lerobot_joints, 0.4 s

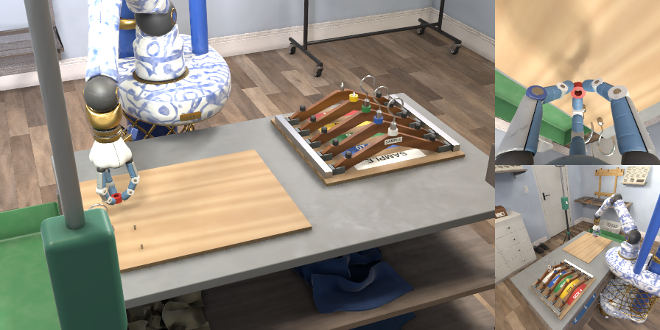R joints 31 45 8 93 -7 42 -36, 517 -219 67, 1 0 -100, 96 27 1, 18, tips 0 -15 146, 15 8 146, -16 9 146. Torso joints 480. Base. Camera 1873 -360 921, -82 28 -51, 33 94 -2
{"j1.pos": 31.1, "j2.pos": 44.8, "j3.pos": 7.6, "j4.pos": 93.4, "j5.pos": -7.4, "j6.pos": 42.1, "j7.pos": -35.7, "grip.pos": 12, "thumb_x.pos": 0.0, "thumb_y.pos": -15.2, "thumb_z.pos": 146.1, "index_x.pos": 15.0, "index_y.pos": 8.4, "index_z.pos": 146.1, "middle_x.pos": -15.7, "middle_y.pos": 9.3, "middle_z.pos": 146.3, "t1.pos": 479.6, "forward.pos": 0.0, "left.pos": 0.0, "turn_left.pos": 0.0}

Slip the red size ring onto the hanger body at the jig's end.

{"j1.pos": 26.2, "j2.pos": 34.2, "j3.pos": 10.3, "j4.pos": 110.4, "j5.pos": -8.8, "j6.pos": 36.4, "j7.pos": -35.3, "grip.pos": 2, "thumb_x.pos": 0.0, "thumb_y.pos": -7.5, "thumb_z.pos": 142.8, "index_x.pos": 4.6, "index_y.pos": 3.1, "index_z.pos": 141.1, "middle_x.pos": -4.7, "middle_y.pos": 2.6, "middle_z.pos": 140.9, "t1.pos": 479.6, "forward.pos": -0.1, "left.pos": 0.1, "turn_left.pos": 0.0}
